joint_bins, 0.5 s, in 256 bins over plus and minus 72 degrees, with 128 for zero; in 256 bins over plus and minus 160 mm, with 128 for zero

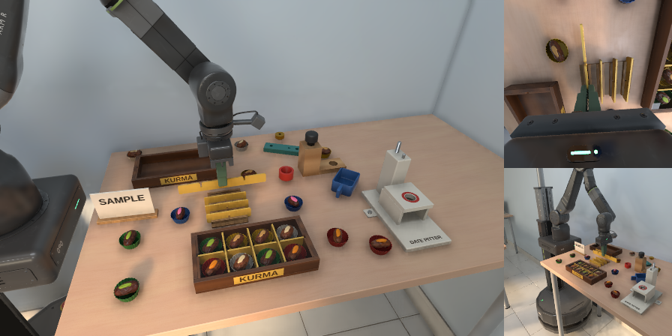R joints -12 44 98 0 38 12, 508 31 851, 0 0 -100, 1 -100 0, 2. Torso joints 464. Base. Camera 475 -540 1286, 15 80 -58, 98 -20 -2

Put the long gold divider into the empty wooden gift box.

113 118 138 128 128 143 0 128 128 128 128
